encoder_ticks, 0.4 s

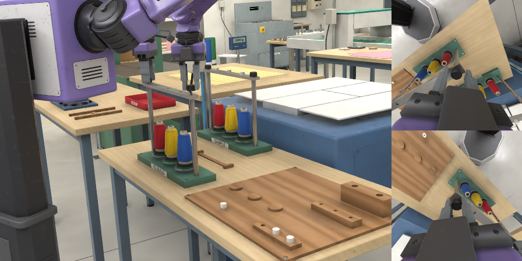R joints 136 52 44 128 -49 -81 -122, 394 -196 291, 0 0 -100, -45 89 0, 25. L joints 78 28 105 91 36 124 -52, 524 84 281, 0 0 -100, 93 36 0, 41. Torso joints 839. Base. Camera -784 -1088 534, 77 58 -25, 59 -81 -6
3600,2636,2545,3508,1492,1122,665,25,2939,2366,3246,3078,2461,3461,1460,41,839,0,0,2048

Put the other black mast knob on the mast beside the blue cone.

3587,2634,2540,3510,1471,1137,665,0,2937,2366,3246,3079,2461,3458,1461,41,839,0,0,2048
